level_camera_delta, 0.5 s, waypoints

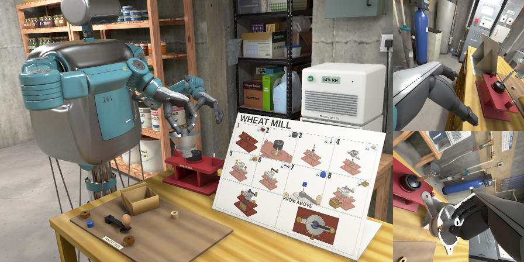R -58 313 1056, 22 88 -43, 94 -7 34, 15, tips 15 30 124, 24 60 125, 6 59 125. L 4 384 1432, -32 57 -76, -94 -9 32, 96, tips 15 12 123, 21 -106 124, 4 -106 125. Base. Camera 550, -2 29 96, 100 7 0

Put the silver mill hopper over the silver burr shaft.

R514453605501431501486t504524491i497486494m499490495 L500500500
